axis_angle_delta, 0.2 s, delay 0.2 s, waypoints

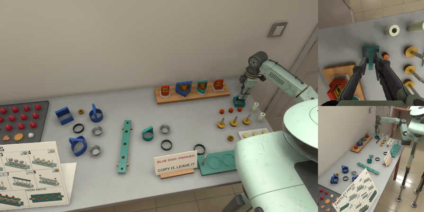R 697 -177 81, 0 0 -100, -99 17 0, 22. Base. Camera -61 455 969, 64 -12 -76, -17 -99 1

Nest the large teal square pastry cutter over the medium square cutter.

position: 0.0 0.0 -0.3; rotation: -0.20 0.61 0.77 0.1; gripper: 1.0
base: 0.0 -0.1 0.0
